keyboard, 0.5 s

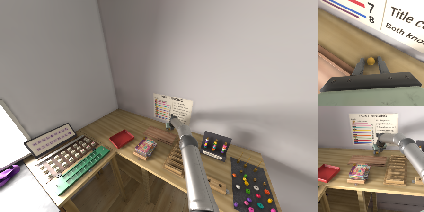R 116 719 884, -7 84 54, 99 0 13, 38. Base. Camera 736, 0 46 89, 100 0 0

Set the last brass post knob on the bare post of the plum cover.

> r6 s1 x38
